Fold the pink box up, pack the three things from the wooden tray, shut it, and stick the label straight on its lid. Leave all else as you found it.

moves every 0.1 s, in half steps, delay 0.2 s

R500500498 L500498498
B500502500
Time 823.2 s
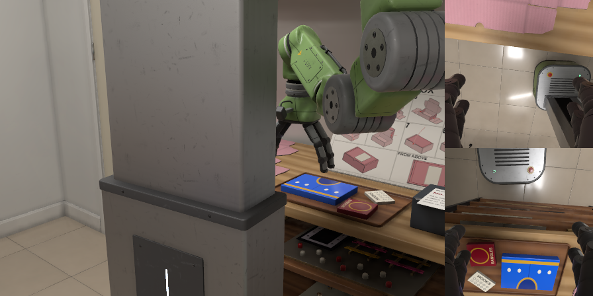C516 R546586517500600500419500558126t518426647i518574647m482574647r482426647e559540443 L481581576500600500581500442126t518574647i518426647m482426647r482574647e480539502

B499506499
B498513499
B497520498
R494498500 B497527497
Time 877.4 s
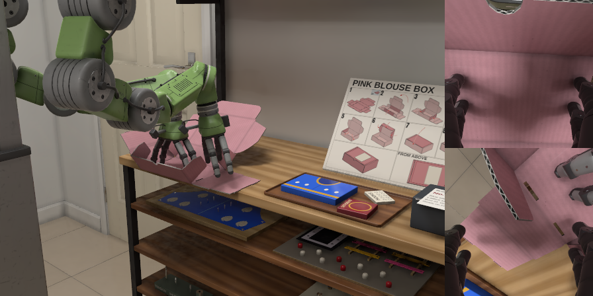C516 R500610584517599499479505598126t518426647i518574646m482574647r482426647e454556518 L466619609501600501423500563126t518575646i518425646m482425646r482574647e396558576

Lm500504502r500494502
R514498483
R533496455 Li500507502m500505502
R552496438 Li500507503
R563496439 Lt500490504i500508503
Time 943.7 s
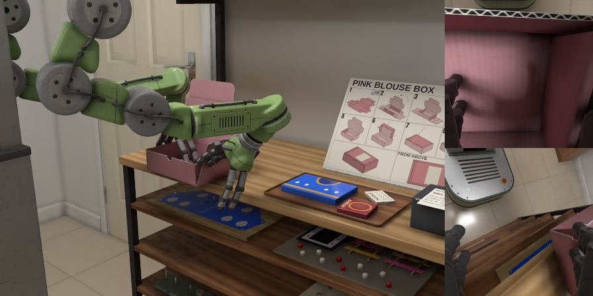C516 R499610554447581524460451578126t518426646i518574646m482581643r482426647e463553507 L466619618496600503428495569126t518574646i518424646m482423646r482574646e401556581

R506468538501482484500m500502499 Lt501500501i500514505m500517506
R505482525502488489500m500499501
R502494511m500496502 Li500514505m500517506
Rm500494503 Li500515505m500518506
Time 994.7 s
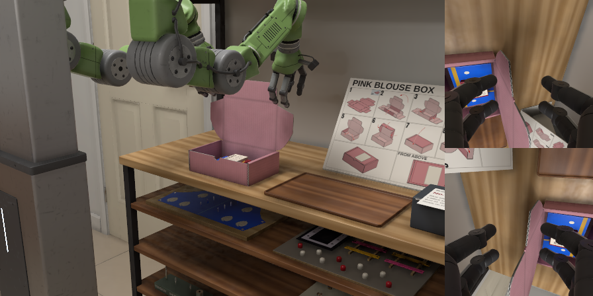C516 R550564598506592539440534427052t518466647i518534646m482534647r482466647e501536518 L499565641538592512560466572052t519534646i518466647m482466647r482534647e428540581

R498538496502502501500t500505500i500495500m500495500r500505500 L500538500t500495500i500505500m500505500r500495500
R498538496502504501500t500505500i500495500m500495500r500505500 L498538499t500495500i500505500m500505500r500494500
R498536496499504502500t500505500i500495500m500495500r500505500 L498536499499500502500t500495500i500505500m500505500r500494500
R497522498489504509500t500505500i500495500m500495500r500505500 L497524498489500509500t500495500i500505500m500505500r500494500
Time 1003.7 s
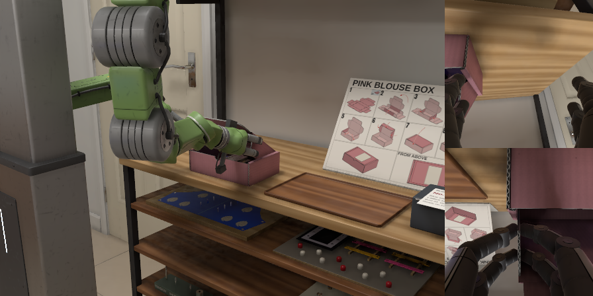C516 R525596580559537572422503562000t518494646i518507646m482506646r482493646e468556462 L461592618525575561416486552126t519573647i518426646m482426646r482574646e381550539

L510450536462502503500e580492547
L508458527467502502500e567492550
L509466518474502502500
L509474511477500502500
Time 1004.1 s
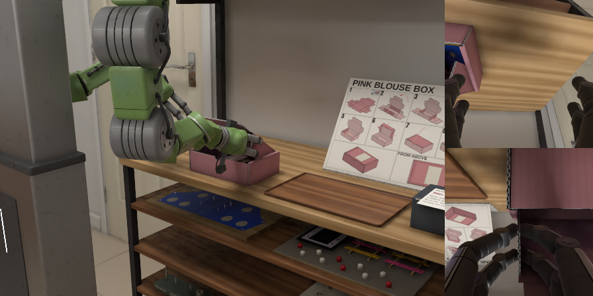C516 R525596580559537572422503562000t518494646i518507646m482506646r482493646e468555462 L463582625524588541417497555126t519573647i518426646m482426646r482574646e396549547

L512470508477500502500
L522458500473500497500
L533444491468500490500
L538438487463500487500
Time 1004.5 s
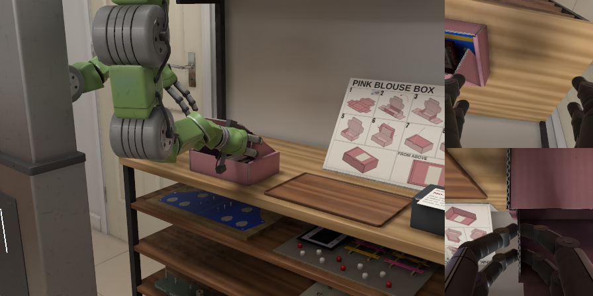C516 R525596580559537572422503562000t518494646i518507646m482506646r482493646e468555462 L466576626524594525417507555126t519573647i518426646m482426646r482574646e404544555

L541438482464500485500e535460548
L543448469470498484500e524480533
L546460454475498483500e513492513
L548474433478496483500e502502494
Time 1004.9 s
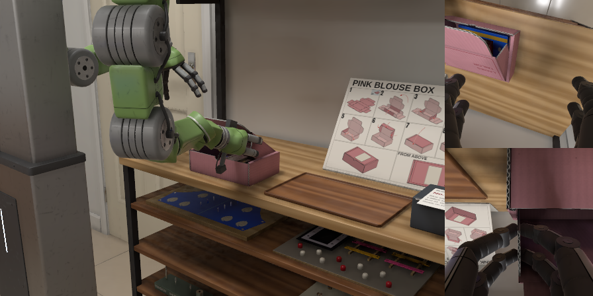C516 R525596580559537572422503562000t518494646i518507646m482506646r482493646e468555462 L475564621534594502418528550126t519573647i518426646m482426646r482574646e411536564

L550482418477494484500e496504485
L552488412476494486500e493504478
L554490413478496485500e492504480
L557496420483496489500e497508483
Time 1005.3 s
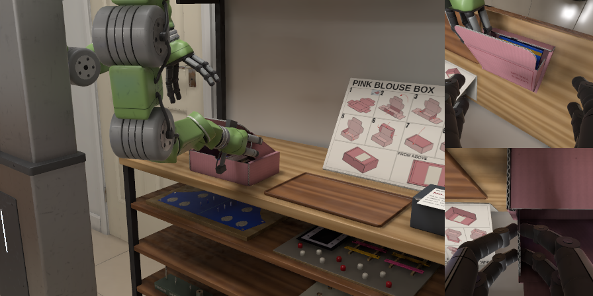C516 R525597580559537572422503562000t518494646i518507646m482506646r482493646e468555462 L486559606544589489420544541126t519573647i518426646m482426646r482574646e411536562

Re500500500 L559506427488498492500e505514489
L565514435493500496500
L564520444
L541528465
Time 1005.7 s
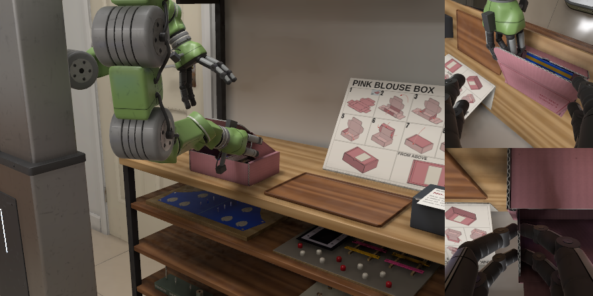C516 R525597580559537572422503562000t518494646i518507646m482506646r482493646e469555462 L498560590549585483422552536126t519573647i518426646m482426646r482574646e412539560

L513532485
L498522496
hold
hold
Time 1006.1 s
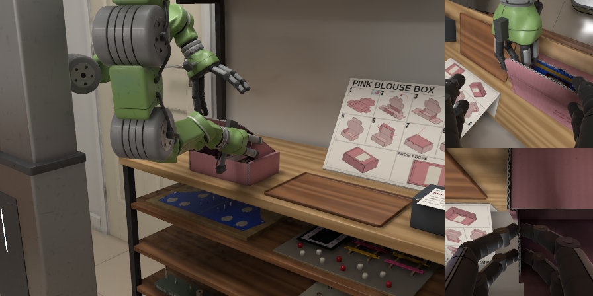C516 R525597580559537572422503562000t518494646i518507646m482507646r482493646e468555462 L504565585549585482422552535126t519573647i518426646m482426646r482574646e413541559

hold
Rt500513493i500483491m500483491r500517491 L500500500
Rt500505498i500494498m500494498r500506498
Rt500499500i500501500m500501500r500499500
Rt500499500i500501500r500499500
Rt500498500i500501500m500501500r500498500
Rt500498500i500502500m500502500r500498500
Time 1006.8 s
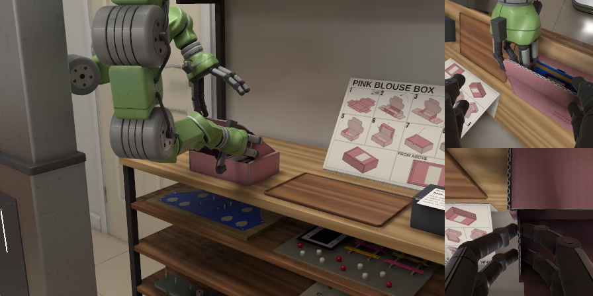C516 R525597580559537572422503562001t518492647i518509646m482509647r482492646e468555462 L504566586549585482423552535126t519573647i518426646m482426646r482574646e412541559

Rt500494500i500506500m500506500r500494500
Rt500489500i500511500m500511500r500489500
Rt500485500i500515500m500515500r500485500
Rt500483500i500518500m500517500r500482500
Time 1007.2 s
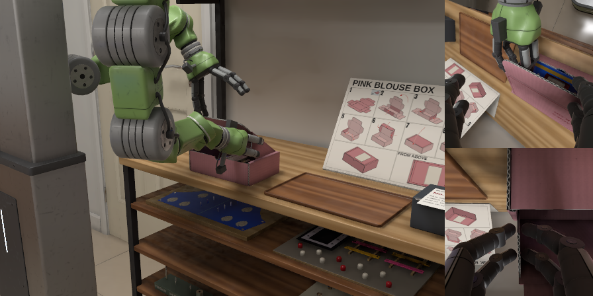C516 R525597580559537572422503562013t518485647i518514646m482514647r482486646e468556462 L504566586549585482423552535126t519573647i518426646m482426646r482574646e412541559

Rt500483500i500519500m500518500r500481500
Rt500483500i500519500m500518500r500481500
Rt500483500i500519500m500519500r500481500
Rt500483500i500518500m500519500r500482500
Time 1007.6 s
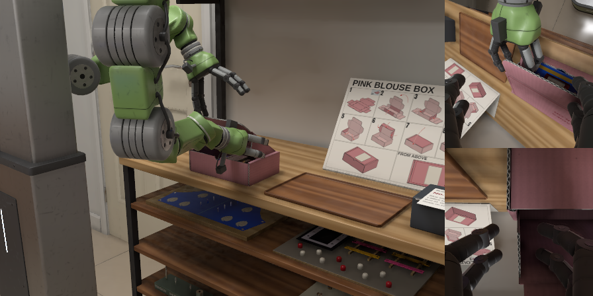C516 R525597580559537572422502562057t518463647i518536647m482535647r482464646e468555462 L504566586549585482423552536126t519573647i518426646m482426646r482574646e412541559

Rt500483500i500518500m500518500r500482500
Rt500483500i500518500m500518499r500482500
Rt500482500i500518500m500518499r500482500
Rt500488500i500515499m500516499r500485499
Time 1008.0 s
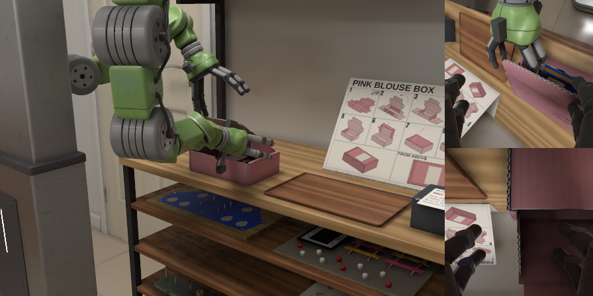C516 R525597580559537572422502562103t518441647i518560647m482558647r482441647e468555462 L504566586549585482423552536126t519573647i518426646m482426646r482574646e412541559

Rt500491499 Lr500499500
Ri500503500r500497500
hold
Lr500501500
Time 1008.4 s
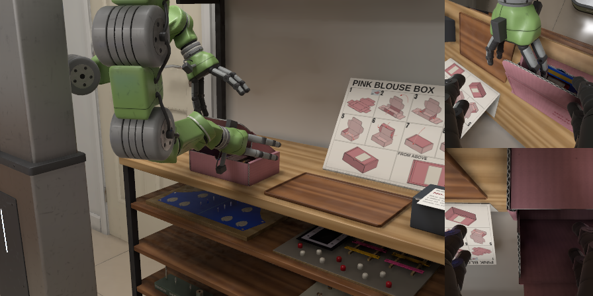C516 R525597580559537572422502562126t518426646i518575646m482574646r482426646e468555462 L504566586549585482423552536126t519574647i518426646m482426646r482573647e412541559

R497498498t500501500
R487492487497500501500 L497502501
R477486473 L496504499
R473482465499500502500 L496504499
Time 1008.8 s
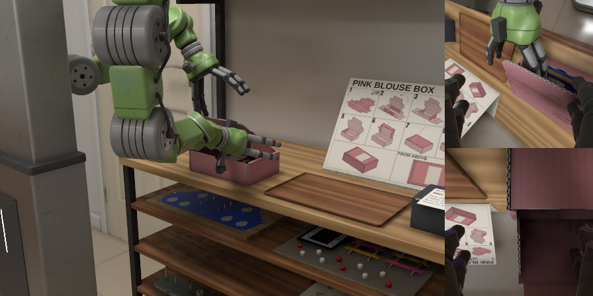C516 R524596579559538572422503562126t518426646i518574647m482575646r482426647e469555461 L504566586549585482423552536126t519574647i518426646m482426646r482574647e412541559

R477482465498502503500
R499486466488508507500e496486481
R522492464479512510500e488490499
R533496465472514513500e485494512 L500500500498498499500
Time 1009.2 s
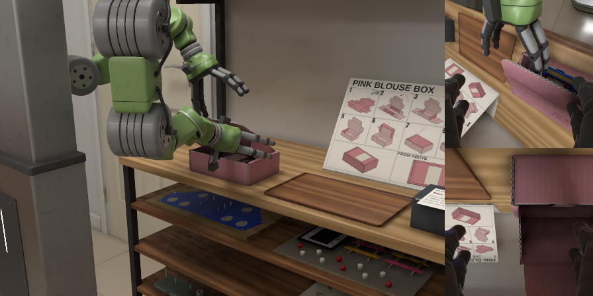C516 R521593572559542569423503564126t518426646i518574647m482575646r482426647e468552455 L503566586549585482423552536126t519574647i518426646m482426646r482573647e412541559

R535498466472514513500e487500520
R535498466472514513500 Lr500501499
R536498464472516513500
R536496464471516514500 L498500499r500502499
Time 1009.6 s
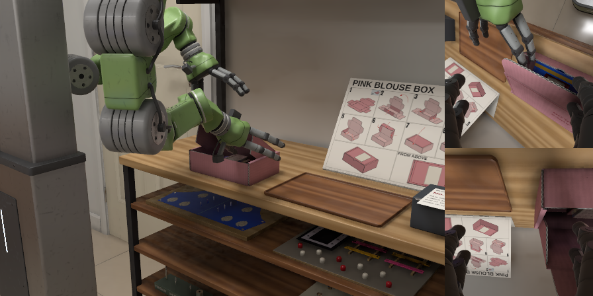C516 R528593564560560553429510570126t518426646i518574647m482575646r482426647e465551458 L503566586550585482422553535126t519574647i518426646m482426646r482573647e412541559

R538494468473514515500
R544488491478508522500
R553484519484502528500 Lr500502500
R559478535486498532500
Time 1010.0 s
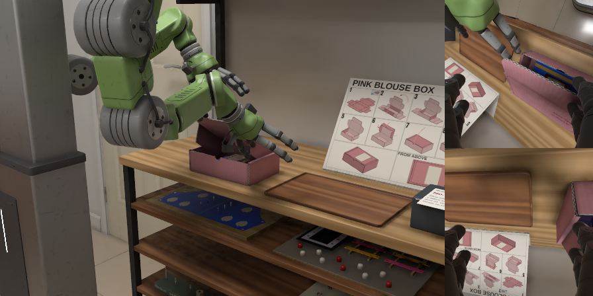C516 R536593558556575535434515574126t518426646i518574647m482575646r482426647e465551468 L503566586550585482423553535126t519574647i518426646m482426646r482574646e412541559

R558478539486498534500
R551484549489494534500
R541490564490492532500
R534496578491488530500
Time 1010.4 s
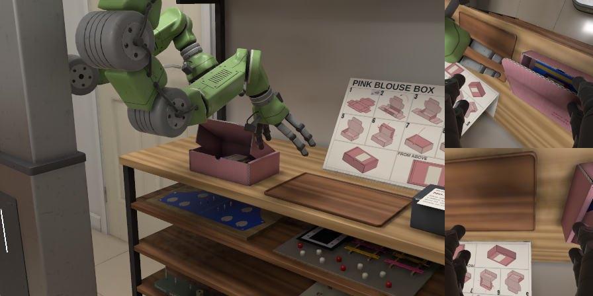C516 R548589566536589529430505571126t518426646i518574647m482575646r482426647e477549489 L503566586550585482422553535126t519574647i518426646m482426646r482574647e412541559

R529500589493486529500
R524506593494486530500
R521508594494488530500
R508520592497490527500 Lr500501499
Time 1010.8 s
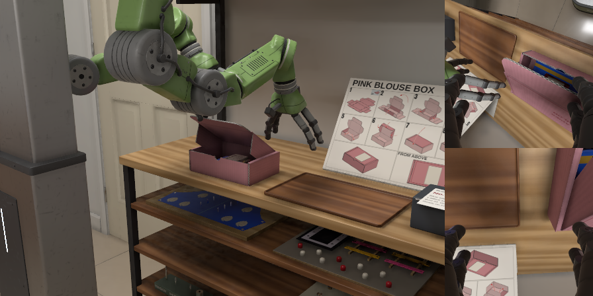C516 R554590584513596526424493564126t518426646i518574647m482575646r482426647e496542510 L504566586550585482422553535126t519574647i518426646m482426646r482574647e412541558

R496530589499494523500 L495502497
R483538585499498519500 L487520487
R476540583500498517500 L481540478
R460542574499500516500 L479552474
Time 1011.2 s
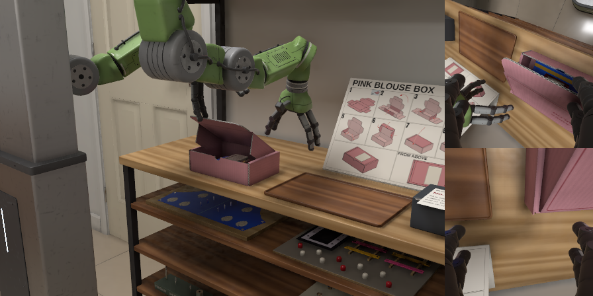C516 R554596603494597523423481561126t518426646i518574647m482575646r482426647e509533528 L503568585550585482422553535126t519574647i518426646m482426646r482574647e410542558

R445540567501500513500 L478554475
R438542557502500508500 L480556479
R439542548501500506500 L482558480
R442542540 L487560484
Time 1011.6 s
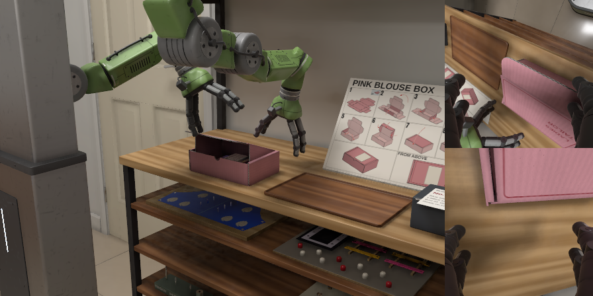C516 R544604618484596523425473560126t518426646i518574647m482575646r482426647e512527541 L499579581550585482423553535126t519574647i518426646m482426646r482574646e404546553

R445538531 L490556486500500500500
R462524510 L494540491
R477508492 L496520495
R485500483 L498506496
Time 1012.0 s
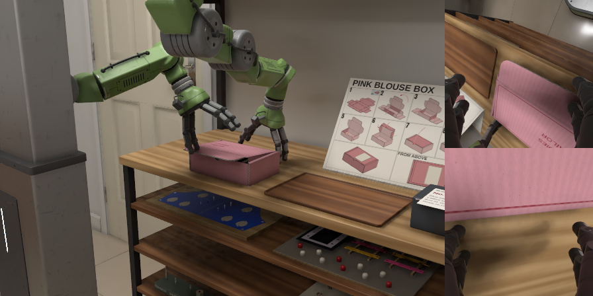C516 R534611624483596522425473560126t518426646i518574647m482575646r482426647e508527546 L497590578549585482422552535126t519574647i518426646m482426646r482574646e400549551

R485498483 L499504497
R491498489 L500518500
L502534504
R499500497 L506536506
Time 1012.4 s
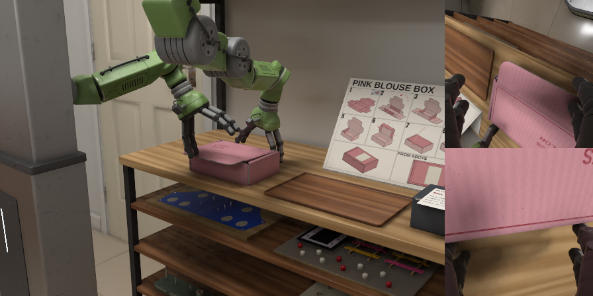C516 R531611621483596523425472560126t518426646i518574647m482575646r482426647e506531542 L497593578549585482422552535126t519574647i518426646m482426646r482575646e399550551

L507532507
L508530510
L509530511
Rt500499501 L509528511
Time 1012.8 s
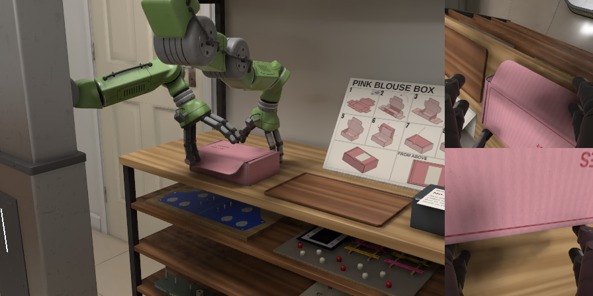C516 R531611621483596523425472560126t518426646i518574647m482575646r482426647e506531542 L498599580549585483422552535126t519574647i518426646m482426646r482574646e401551552

L507528507
L502528501r500499501
L496528495r500497502
Rt501501500i500499500 L491526489r500495503
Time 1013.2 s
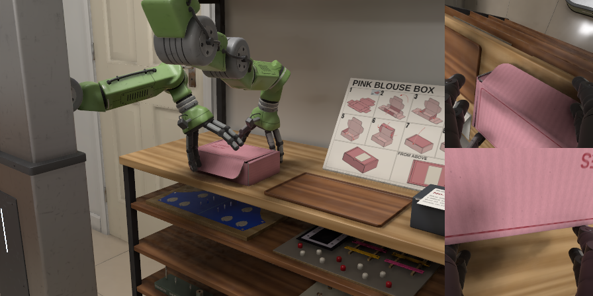C516 R531611621483596523425472560126t518425647i518575647m482575646r482426647e506530542 L499603581548586483421551534126t519574647i518426646m482426646r482578645e402552552

L487520484r500494503
Rt501501499 L490510486r500494503
Lr500495502
Lr500495501
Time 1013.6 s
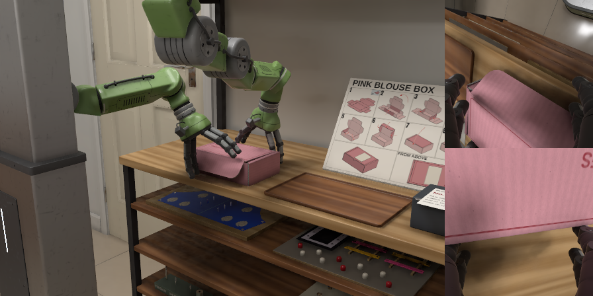C516 R531612622483596523426472561126t519426647i518574647m482575646r482426647e506531542 L497608579549586483421552534126t519574647i518426646m482426646r482575647e399553551

Rt499500500 Lr500496501
L501496498
hold
L504486501
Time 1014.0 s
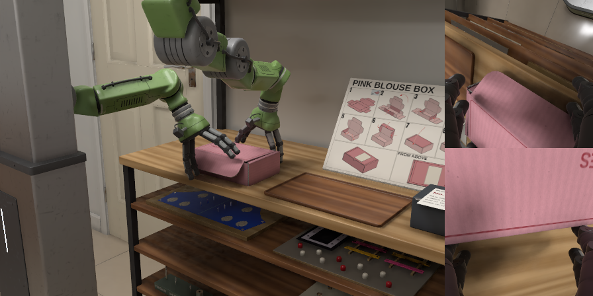C516 R531611621483596523425472561126t518426646i518573647m482575646r482426647e506531542 L496607578549585482422552534126t519574647i518426646m482426646r482573647e399553550

L507470504
Ri500501499 L510456509
L513452513r500497501
Ri500502499 L516454516
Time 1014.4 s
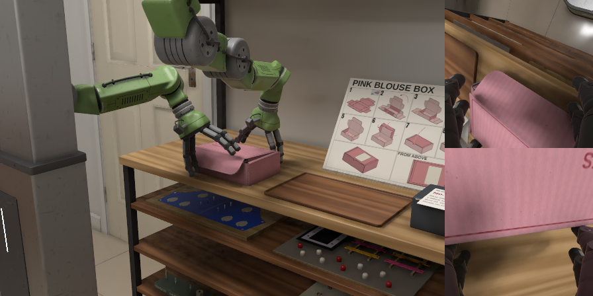C516 R531611622483596523426472561126t518426646i518573647m482575646r482426647e506531542 L497603579549585482422552534126t519574647i518426646m482426646r482574647e400552551

L517456518
Ri500503499 L522460522
Rt500499500 L524468526
Ri500503500 L526474530
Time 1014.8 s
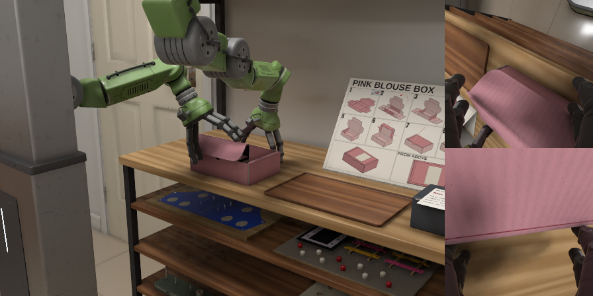C516 R531612621483596523426472561126t518426646i518573646m482575646r482426647e506531542 L500595583549585482422552534126t519574647i518426646m482426646r482574646e404550553

L526484532
L521496526508502506500
Ri500502499 L508508513519502515500
L496516499524504521500
